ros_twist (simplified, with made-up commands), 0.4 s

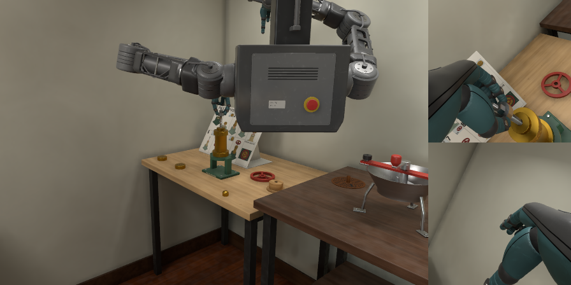R 517 15 694, 52 1 -85, 84 -19 51, 96, tips 15 -12 123, 21 106 124, 4 106 125, -13 107 122. L 455 211 301, 0 0 -100, -43 90 0, 20, tips 15 -30 124, 24 -65 125, 6 -64 124, -10 -40 62. Base. Camera -1128 221 564, 97 1 -25, 1 -100 0

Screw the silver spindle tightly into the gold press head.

right_twist: {linear: {x: 0.000, y: 0.000, z: 0.000}, angular: {x: 0.00, y: 0.00, z: 0.00}}
right_gripper: {position: 0.096}
right_thumb: {thumb_x: 0.000, thumb_y: 0.000, thumb_z: 0.000}
right_index: {index_x: 0.000, index_y: 0.000, index_z: 0.000}
right_middle: {middle_x: 0.000, middle_y: 0.000, middle_z: 0.000}
right_ring: {ring_x: 0.000, ring_y: 0.000, ring_z: 0.000}
left_twist: {linear: {x: 0.000, y: 0.001, z: -0.003}, angular: {x: 0.01, y: -0.01, z: -1.80}}
left_gripper: {position: 0.005}
left_thumb: {thumb_x: 0.000, thumb_y: 0.000, thumb_z: 0.000}
left_index: {index_x: 0.000, index_y: 0.000, index_z: 0.000}
left_middle: {middle_x: 0.000, middle_y: 0.000, middle_z: 0.000}
left_ring: {ring_x: 0.000, ring_y: -0.001, ring_z: -0.007}
cmd_vel: {linear: {x: 0.000, y: 0.000}, angular: {z: 0.000}}
